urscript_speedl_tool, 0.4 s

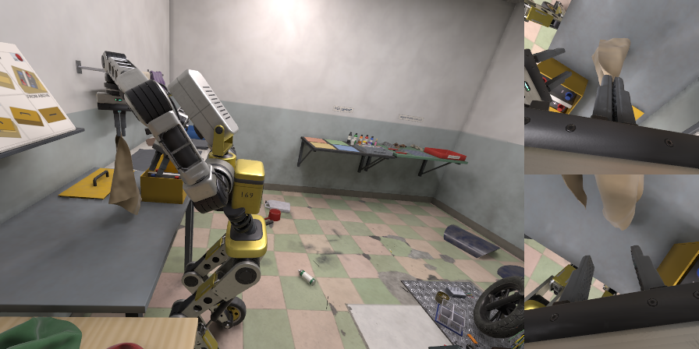R -374 371 893, -29 90 -32, -76 -1 66, 49. L -442 208 789, 0 100 0, -87 0 -49, 2. Base. Camera 1400, 5 35 94, 99 -13 0

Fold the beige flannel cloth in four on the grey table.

speedl(in_tool([0.064, -0.068, 0.065, -0.18, 0.37, 0.30]), a=5) # right
rq_move(165) # right
speedl(in_tool([0.000, 0.000, 0.000, 0.00, 0.00, 0.00]), a=5) # left
rq_move(248) # left
set_base([0.000, 0.000, 0.000])
